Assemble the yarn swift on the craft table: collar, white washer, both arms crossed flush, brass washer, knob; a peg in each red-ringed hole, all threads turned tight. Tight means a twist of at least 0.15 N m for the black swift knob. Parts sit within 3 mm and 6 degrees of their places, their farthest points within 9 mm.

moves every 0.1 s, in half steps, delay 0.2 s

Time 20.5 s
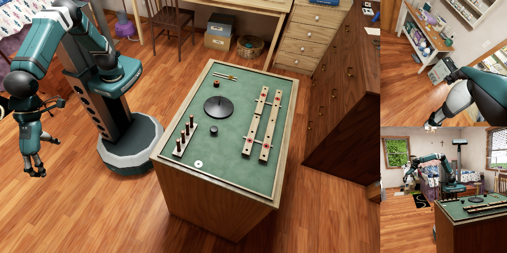C552 R382646334500600500498500400096t515488623i521606624m504606625e381585452

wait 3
R500502500e499490498
Re499482498
Re501478497
Re501478497
Re500474496
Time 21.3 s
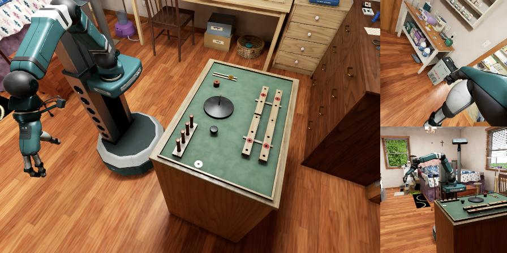C552 R382646334500600500498500400096t515488623i521606624m504606625e381584451

Re500470496
Re499466494
Re501464493
Re500462491
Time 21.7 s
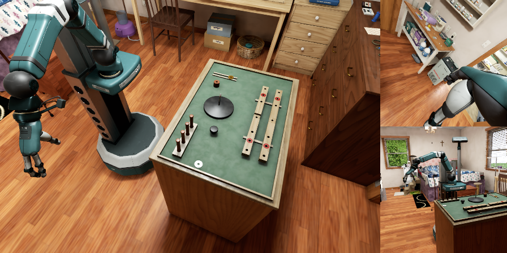C552 R382646334500600500498500400096t515488623i521606624m504606625e381578451

R500502500e500462491
Re499462489
Re501462488
Re501462488
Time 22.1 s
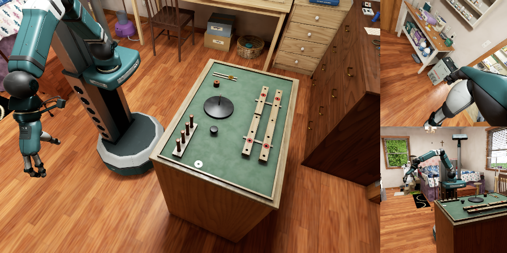C552 R382646334500600500498500400096t515488623i521606624m504606625e381571449

Re500464487
Re500466487
Re500466487
Re500466487
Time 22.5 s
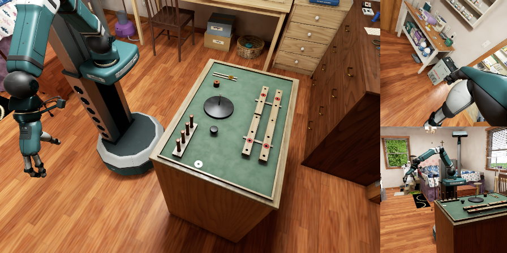C552 R382646334500600500498500400096t515488623i521606624m504606625e381561446

R500498500e500466487
Re499468485
Re500472487
Re501478488
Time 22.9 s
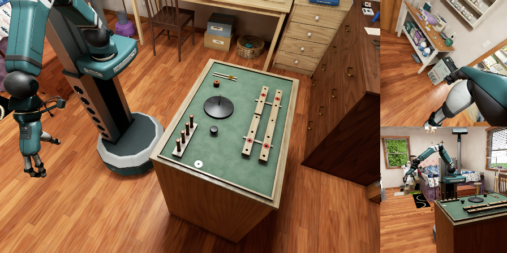C552 R382646334500600500498500400096t515488623i521606624m504606625e381556443

Re500482491
Re501486493
hold
R500498500e501492497
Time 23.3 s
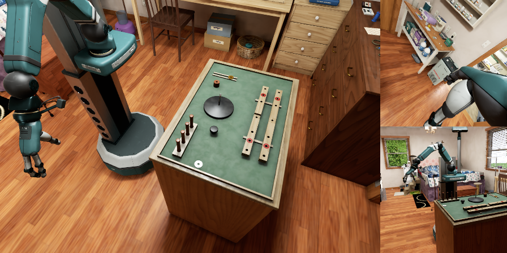C552 R382646334500600500498500400096t515488623i521606624m504606625e381550440

hold
R500498500
hold
hold
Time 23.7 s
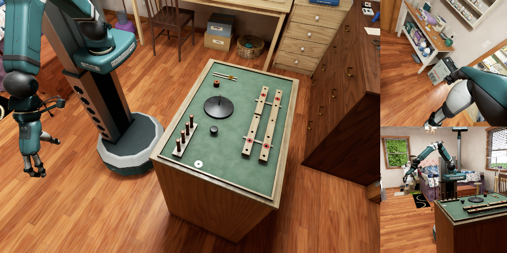C552 R382646334500600500498500400096t515488623i521606624m504606625e381549440

hold
hold
Ri501500500m501500500
Ri502500500
Ri502500500m502500500
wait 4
R514500513500498500500t500504501i500494501m500495500
R528502528500494500500t500511501i500485501m500488500
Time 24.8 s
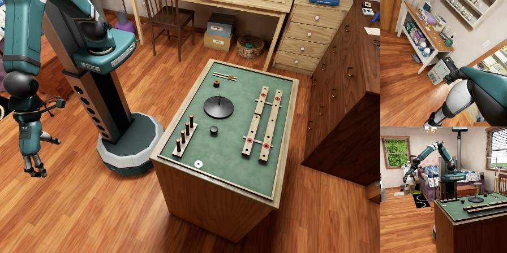C552 R382646334500600500498500400096t515488623i523606624m506606625e381549440

R549502547500490500500t500513501i501486501m500488500
R565504561500488500500t500513500i501489500m500488500
R578508572500484500500t500512500i500489500m500488500
R583510578502482499500t500512500i500489500m500488500
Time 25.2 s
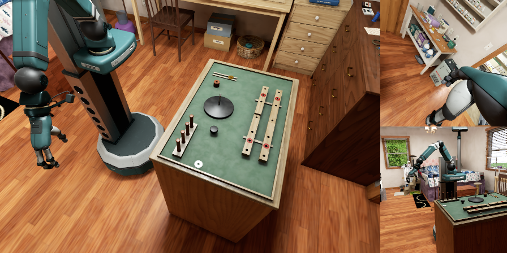C552 R389646341500600500503500400078t515500624i524591626m506595625e383547443

R587510581502480499500t500513500i500489500m500488500
R589510580502480499500t500504500i500495500m500495500
R589510580500478500500t500503500i500497500m500495500
R590512582500478500500t500503500m500497500
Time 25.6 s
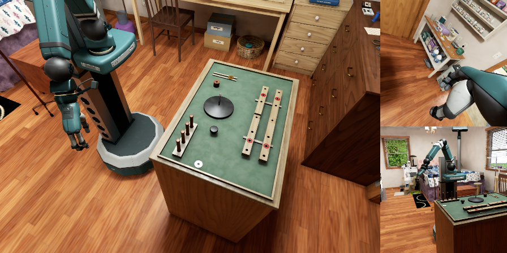C552 R406648357499600500516500401049t515515625i524578626m506580625e387542453

R590512582502476499500t500503500i500497500
R591512581502476499500t501511499i499493499m500494499
R591512581502474499500t500501500i500500499m500499500
R591512581500474500500i500502500
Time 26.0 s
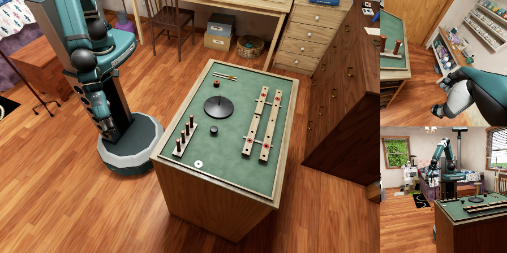C552 R424651374499600500532500405043t515517624i524575626m506576625e391539461

R591514581500472500500
R592514583500472500500
R591514584502470499500
R591514584502470499500
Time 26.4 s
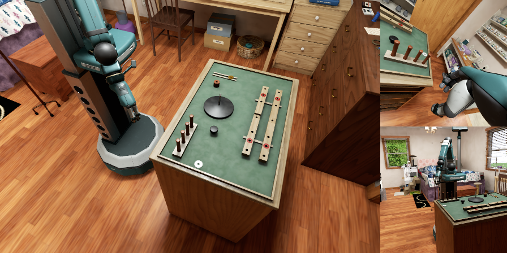C552 R441653390499600499549500413042t515518624i524576625m506575625e395537466

R592516583502470499500
R592516583500470500500
R593516585500470500500
R591516586500470500500
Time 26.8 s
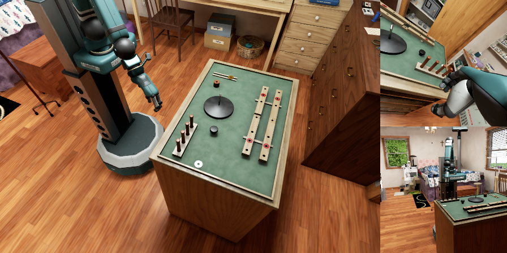C552 R459656406499600499567500425042t515518624i524576625m506575625e399537469

R591516586502470499500
R593518585502470499500
R591518586502472499500
R591518586499472498500
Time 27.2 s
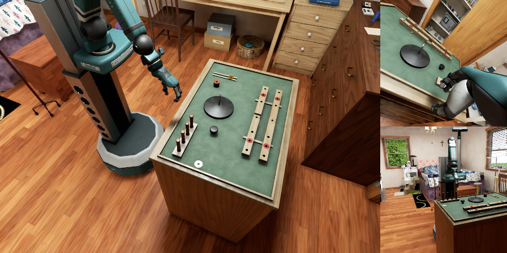C552 R477660423499600499581500441042t515518624i524576625m506575625e406539471

R590520586499474498500
R589520585500474500500
R589520585500476500500
R589522585502476499500
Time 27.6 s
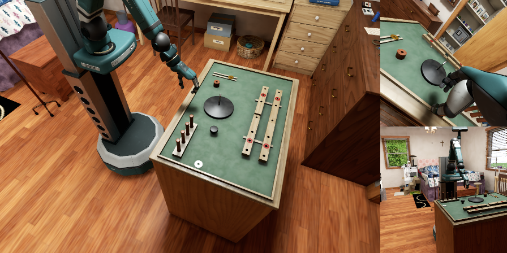C552 R495664439499600498591500458042t515518624i524576625m506575625e416542473

R590524586501478497500
R588524583501478497500
R583526578500480500500
R574526570500484500500
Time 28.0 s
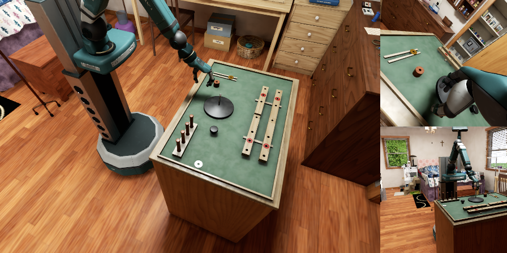C552 R512668455499600498597500474042t515518624i524576625m506575625e428547476

R555526555502488499500
R538522539501492497500
R519512519
hold
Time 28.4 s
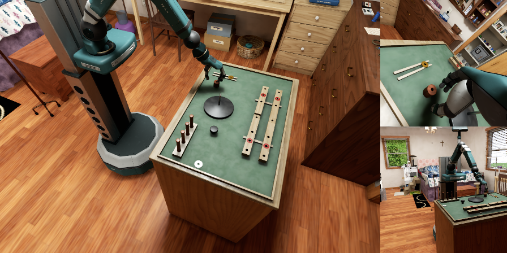C552 R525674468499600498599501485042t515518624i524576625m506575625e438555480

R501500502
hold
R501502502
R510504506500498500500
R519512510
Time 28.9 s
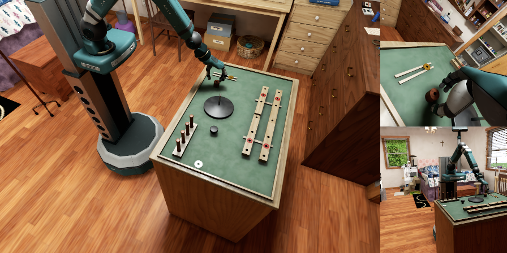C552 R527675469500600498599500486042t515518624i524576625m506575625e440556481

R515526508500498500500
R506536503
R501534502
R500526500
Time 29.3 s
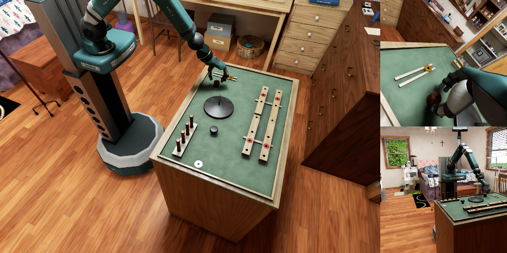C552 R530678471500600498599500487042t515518624i524576625m506575625e443559481

hold
hold
hold
Rt500505500i500495500m500495500
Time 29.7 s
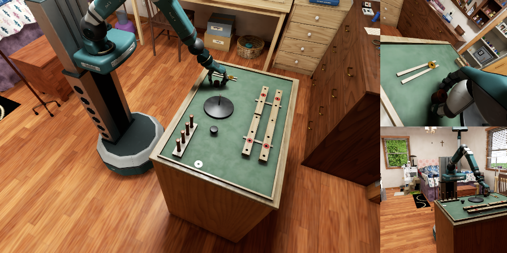C552 R530683471500600498599500487042t515518624i524576625m506575625e446562480

hold
Rt500505500i500495500m500495500
Rt500504500i500495500m500495500
Rt500504500i500495500m500495500
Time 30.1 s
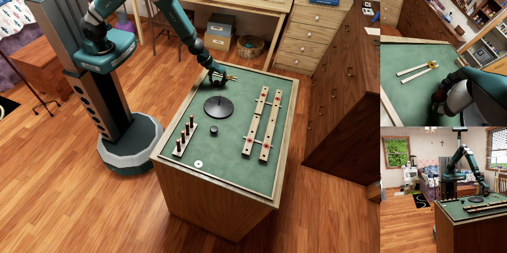C552 R530683471500600498599500487033t515523624i524571625m506571625e446562480

R500502500t500504500i500495500m500495500
Rt500502500i500495500m500495500
Rt500504499i500498499m500498499
Rt501512497i499495498m500496498
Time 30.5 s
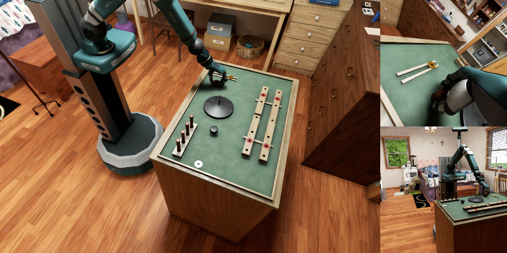C552 R530683471500600498599500487026t515525625i524566626m506566626e446562480

Rt501519495i499493498m500494497
R499490498t501520494i499491498m500492497
R501474497t502520494i499490497m500491496
R501454484500502500500i498489497
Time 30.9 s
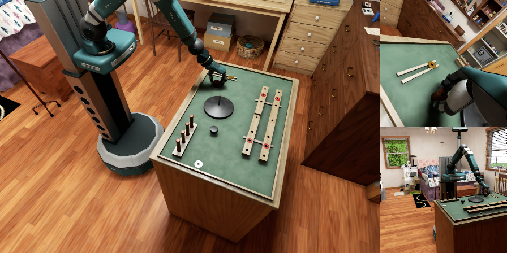C552 R530683471500600498599500487023t515527624i524566625m506565625e446562480

R500438464500506500500
R498430440500512500500m500491497
R500430421500516500500
R502434404500518500500
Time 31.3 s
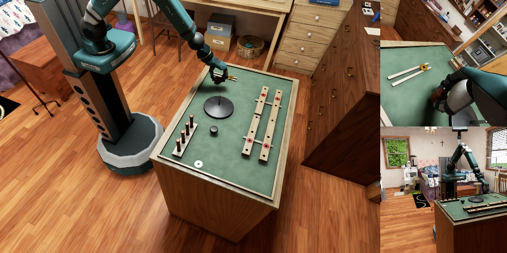C552 R530673466500600498599500484023t515528624i524566625m506565625e442558480

R502440395500518500500
R499452394500518500500
R499462397500516500500
R500478412500514500500
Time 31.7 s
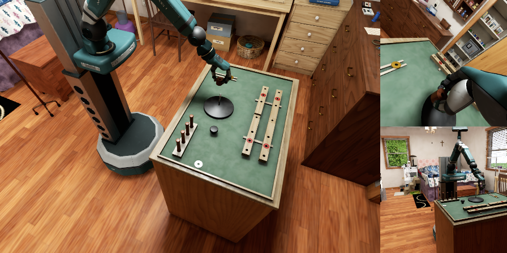C552 R530660447500600498596500472023t515528624i524566625m506565625e435553474

R500496435500510500500
R499506460500506500500
R499506480
hold
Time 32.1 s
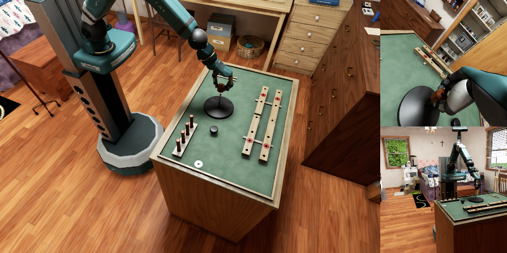C552 R530657431499600499593500462023t515528624i524566625m506565625e435555468

hold
hold
R499508498500502500500
R498516496501504497500
R498520496
